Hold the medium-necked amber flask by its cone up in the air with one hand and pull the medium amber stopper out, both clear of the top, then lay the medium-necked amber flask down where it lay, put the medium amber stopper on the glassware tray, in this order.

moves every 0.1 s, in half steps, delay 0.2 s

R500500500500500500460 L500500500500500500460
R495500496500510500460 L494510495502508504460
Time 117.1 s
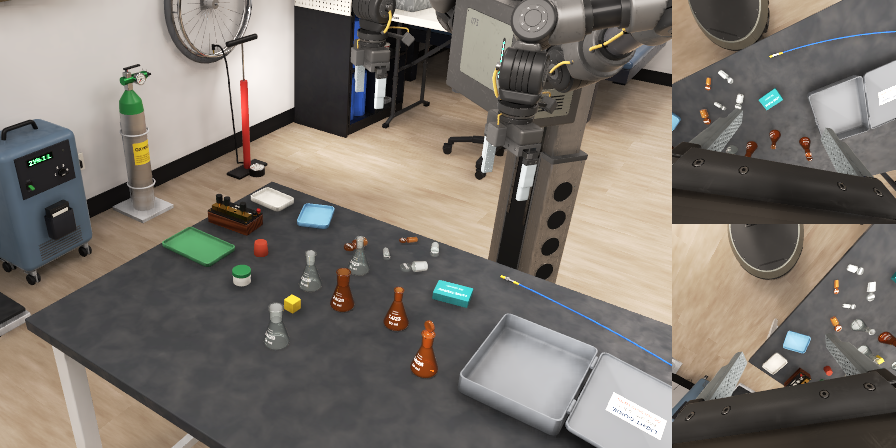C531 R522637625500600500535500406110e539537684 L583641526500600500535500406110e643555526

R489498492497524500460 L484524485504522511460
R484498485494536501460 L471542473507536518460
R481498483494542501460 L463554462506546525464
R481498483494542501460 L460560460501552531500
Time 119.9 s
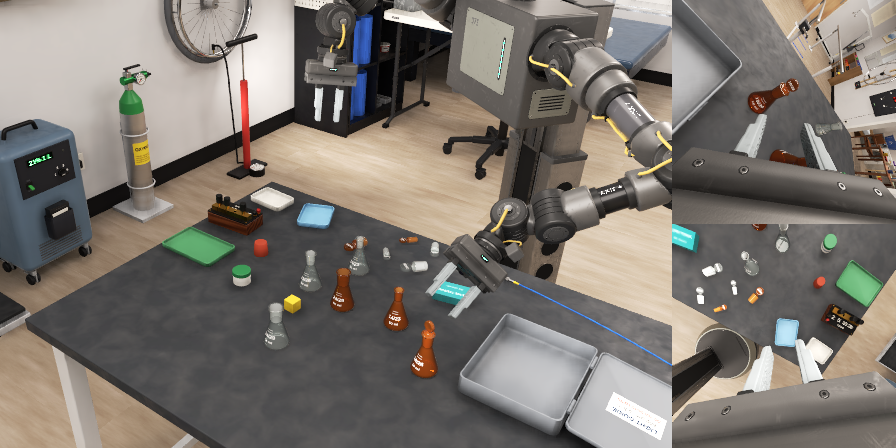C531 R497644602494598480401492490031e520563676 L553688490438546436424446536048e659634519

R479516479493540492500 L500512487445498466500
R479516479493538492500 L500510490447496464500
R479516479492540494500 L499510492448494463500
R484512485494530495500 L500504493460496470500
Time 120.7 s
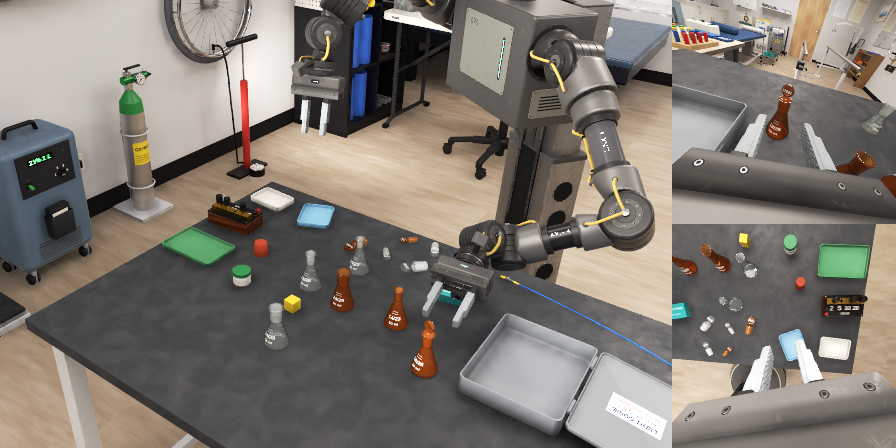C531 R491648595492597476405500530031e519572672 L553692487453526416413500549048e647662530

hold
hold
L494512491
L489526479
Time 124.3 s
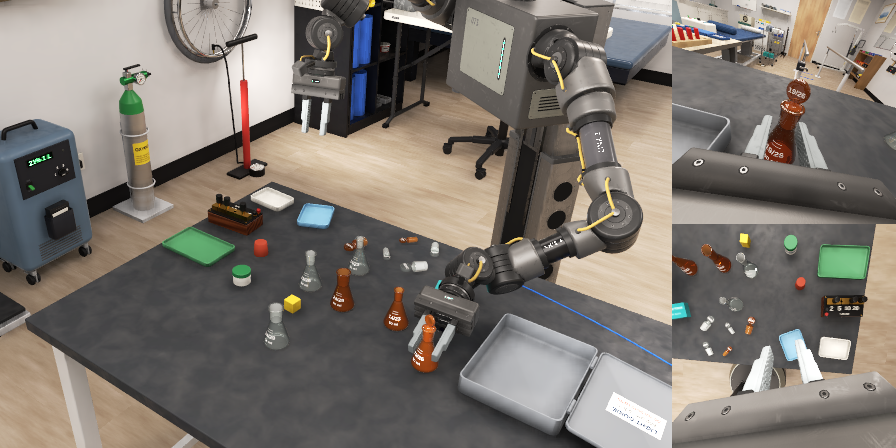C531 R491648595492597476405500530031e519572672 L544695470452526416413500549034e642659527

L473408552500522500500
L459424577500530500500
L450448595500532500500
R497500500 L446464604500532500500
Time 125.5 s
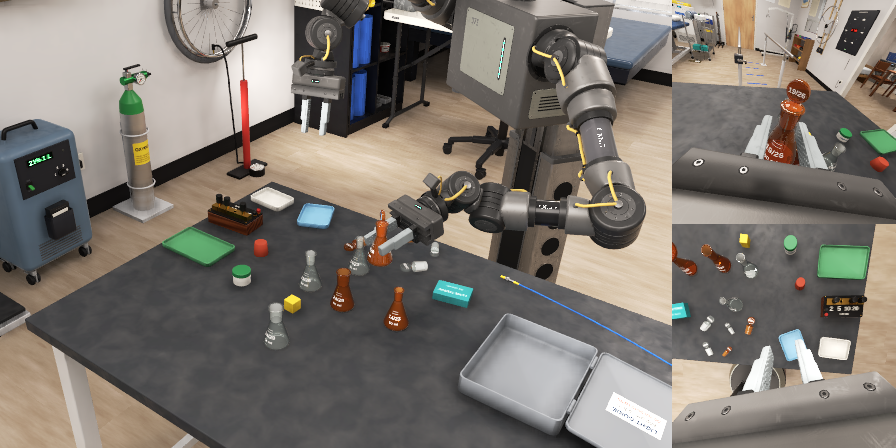C531 R491648595492597476405500530031e519572671 L520671519420526447445501583034e636660527

L448502611500520500500
L448504611500520500500
L448504611500518500500
L449504610500518500500
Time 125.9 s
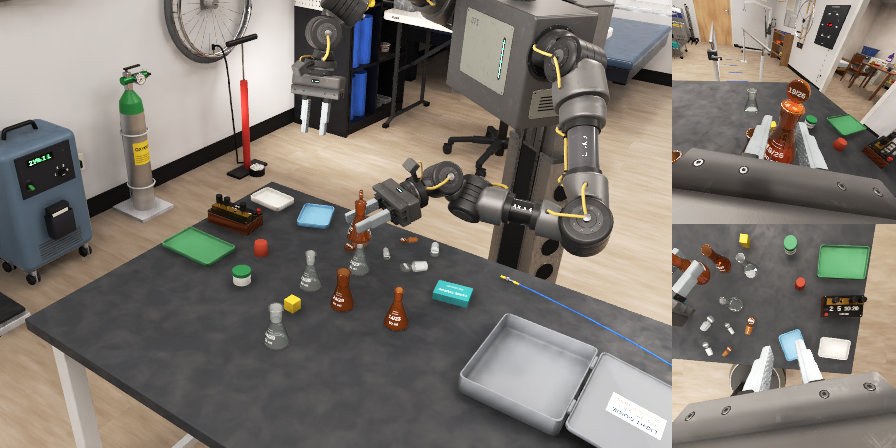C531 R491648595492597476405500530031e519572671 L510671540413526458457500590034e625671536

L449502610500518500500e435536556
L451504611500518500500e435532556
L450502612500516500500e435528559
L451502611500516500500
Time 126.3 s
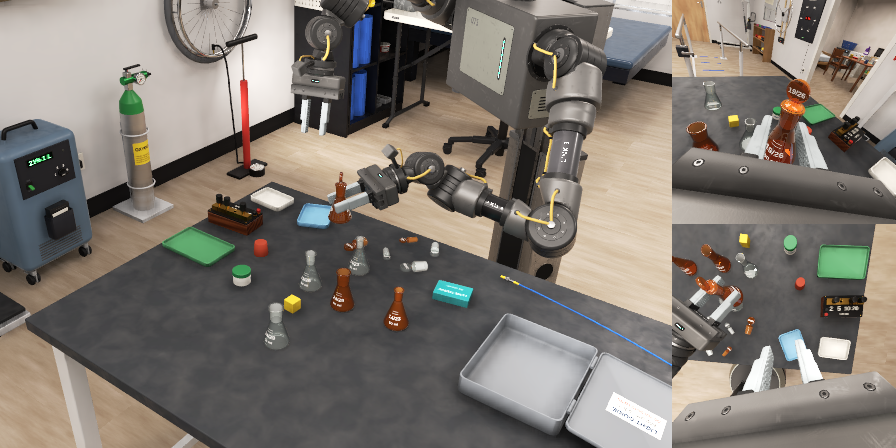C531 R491648595492597476405500530031e519572671 L500672562409526469468500595034e612678547

L453500605500516500500
L457500596500516500500
L466498577502514501500
L476498555500510500500
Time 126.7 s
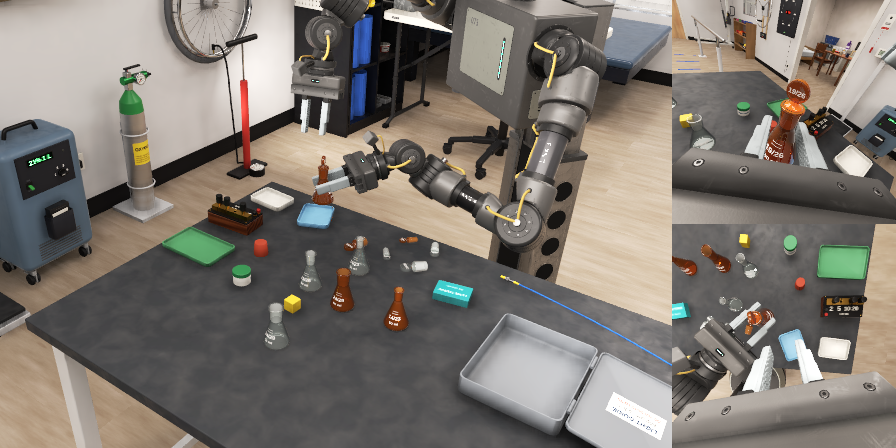C531 R491648596492597476405500530031e519572671 L490673583406526478478500598034e601682558

L489498532
L495498514500502500500
L499500504
hold
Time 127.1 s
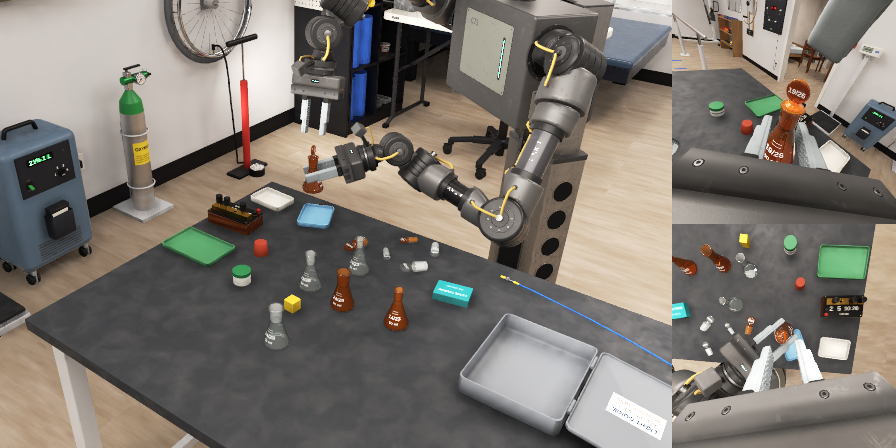C531 R491648595492597476405500530031e519572671 L486672592405526484483500599034e597683562

hold
R501514496500506500500
R500530493500510500500
R500542490499512502500
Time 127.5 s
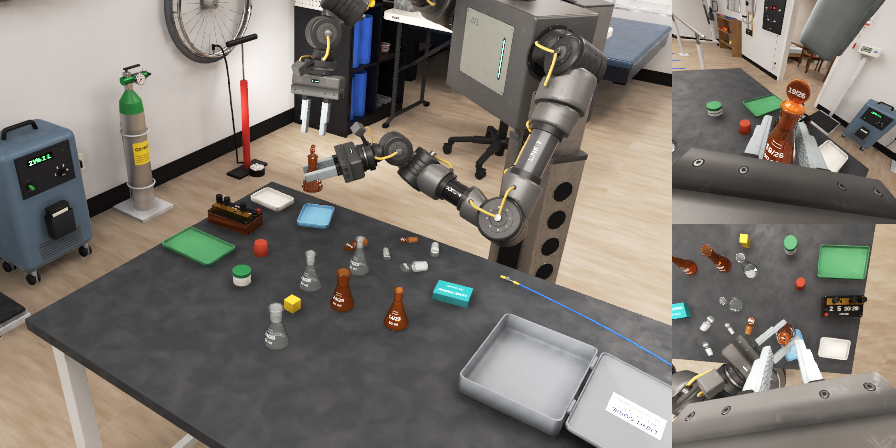C531 R491649595492597476405500531031e519572671 L486672593405526484483500599034e597683562

R498544489499510502500
R497536490
R499528494
hold
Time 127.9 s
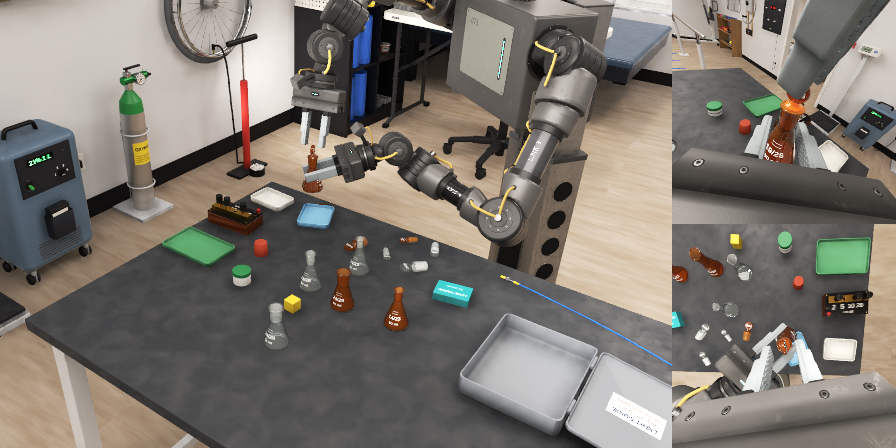C531 R491657593490597476407500537031e518578669 L486672593405526484483500599034e597683562

R500504500
R500500500
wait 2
R500500500500500500468
hold
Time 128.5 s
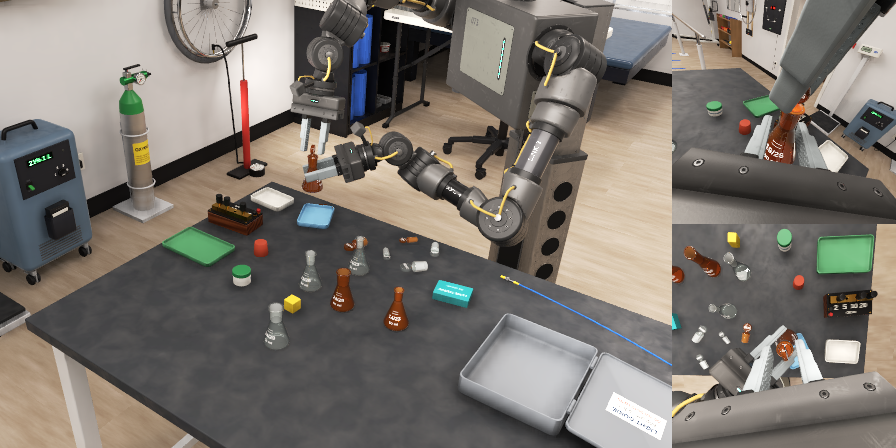C531 R490659593490596476407499537031e518579668 L486672593405526484483500599034e597683562

hold
hold
hold
L500500500500500500497
hold
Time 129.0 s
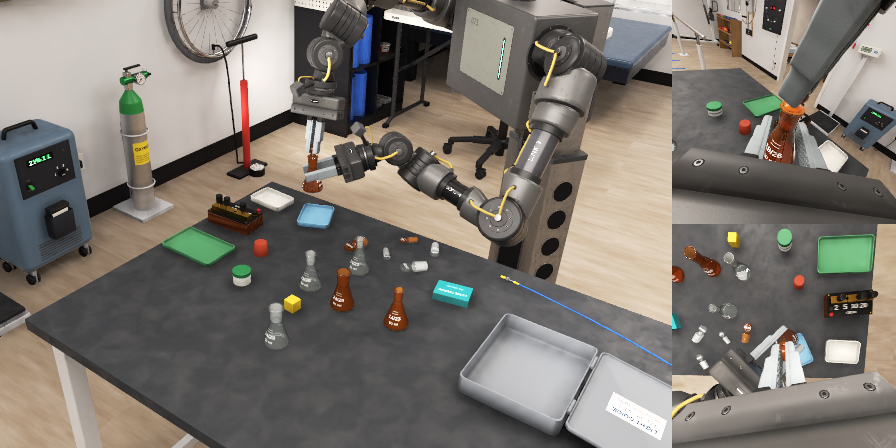C531 R490659593490596476407500537006e518579668 L486672593405526484484500599033e597683562

R500496500
R502490501 L501498498500500500497
R502484501
R502476501
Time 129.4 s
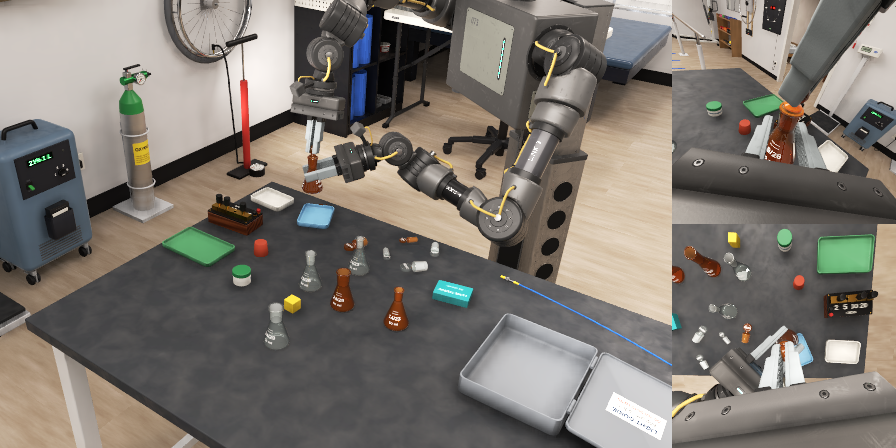C531 R490658593490596476407499537005e518579668 L486672593405526484484500599032e597683562

R500466500
R500458500
R502456501 L500500503500500500497
R502466501
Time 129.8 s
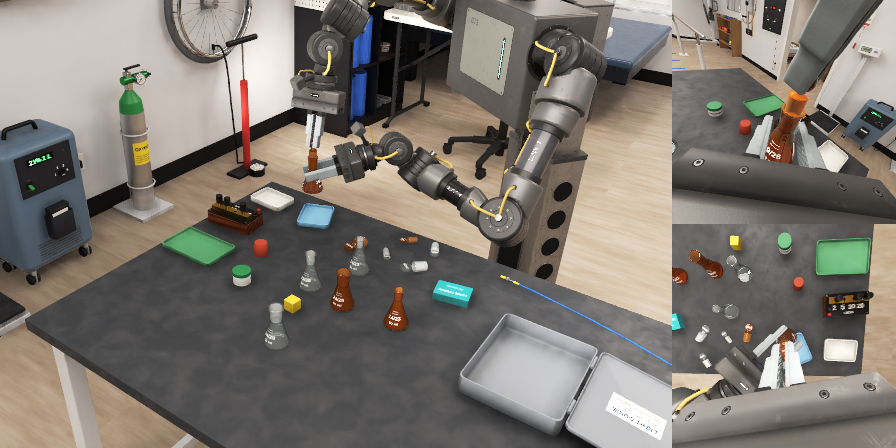C531 R490653593490596476407499537005e519575668 L486672592405526484484500599032e597683562

R500480500
L500500500
hold
hold
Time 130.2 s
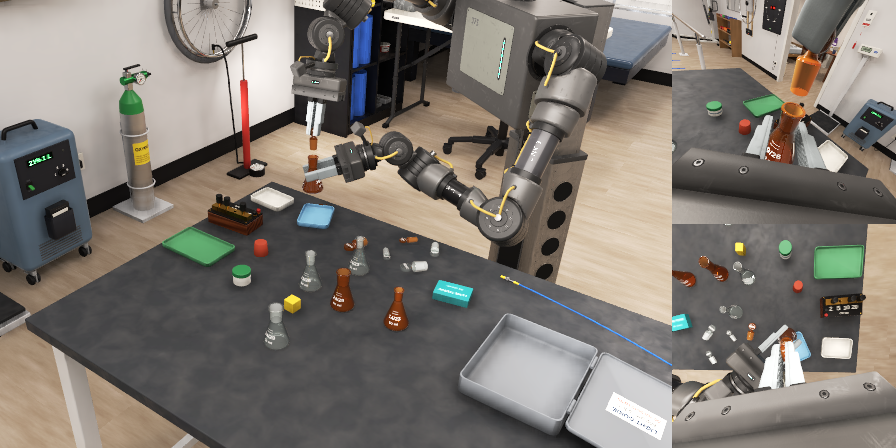C531 R491648593490596476407499537005e521573668 L486672593405526484484500599032e597683562

R501498506 L510500480500496500500
R502498511500498500500 L519500459500494500500
R502502514500496500500 L533500430500490500500
R502508514 L541500410500486500500
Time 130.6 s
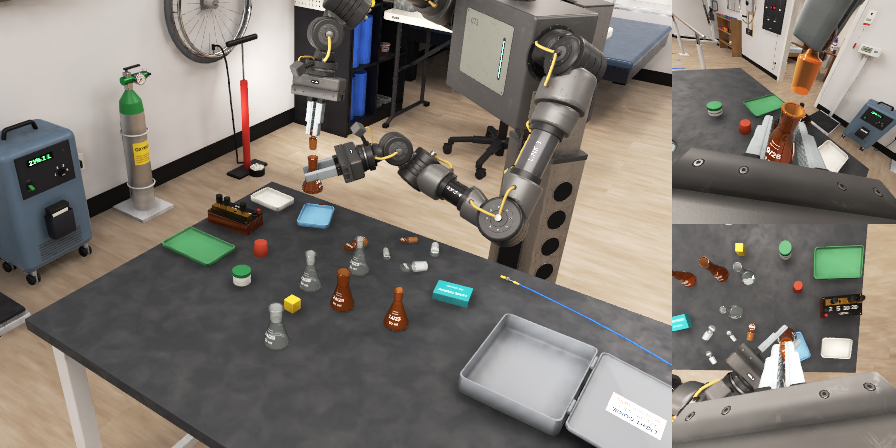C531 R490648593490596476407499537005e520572669 L487672590405526483482500598032e599682560

R502514514501496498500 L548498398500484500500
R502518517 L551496390499482502500
R501524518500496500500 L550496388499482502500
R501528518 L551496390500482500500
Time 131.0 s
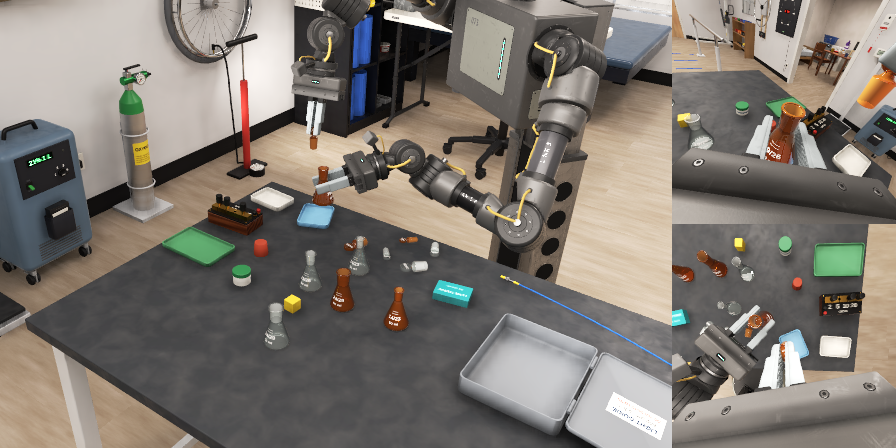C531 R491649596491597476406500535005e517573672 L495672573407526474473500596032e609680550

R501532518498496499500 L552494389500482500500
R502536517 L552494389500482500500
R502538517500496500500 L552494389500482500500
R503540515 L552494389500482500500
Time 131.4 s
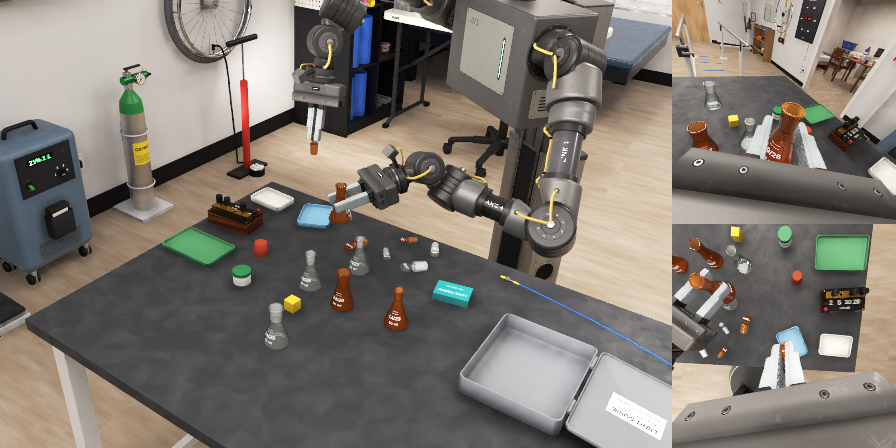C531 R491656600492596475405500532005e513575677 L507671548411526462461500592032e622673539

R501538516500496500500 L553494387500480500500
R501540516 L553496387500480500500
R502540514 L552496389500478500500
R502540514500498500500 L553498387498478499500
